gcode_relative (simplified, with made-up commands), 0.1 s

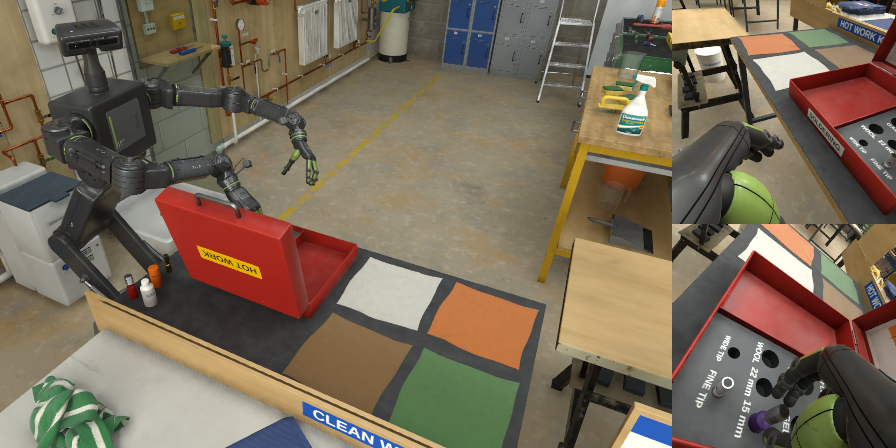R 585 -81 95, 3 -2 -100, 93 -35 3, 28, tips 15 26 124, 24 68 125, 6 68 125, -10 41 66, -22 40 59. L 642 189 149, -19 -58 -79, -96 29 2, 96, tips 15 12 123, 21 -106 124, 4 -106 125, -13 -107 122, -28 -104 102. Base. Camera 1242 -1271 996, -24 79 -56, 95 30 1

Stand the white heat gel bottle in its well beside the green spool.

T1 G91 G1 X0.2 Y0.1 Z4.9 A0.0 B0.0 C0.0 S27.9
